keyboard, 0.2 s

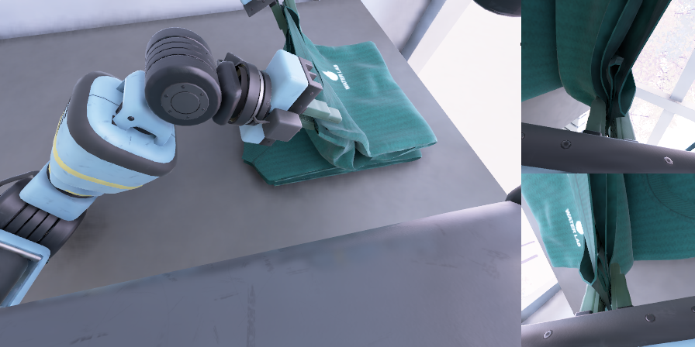R 57 259 430, 43 90 9, -88 43 -18, 8. L 99 267 225, 85 49 17, 49 -87 9, 7. Base. Head -12 63. Camera 1156, 0 89 45, 100 0 0

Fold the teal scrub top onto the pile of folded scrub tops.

R> a8 f9 s2 l1 x2 L> a8 f9 s2 x2
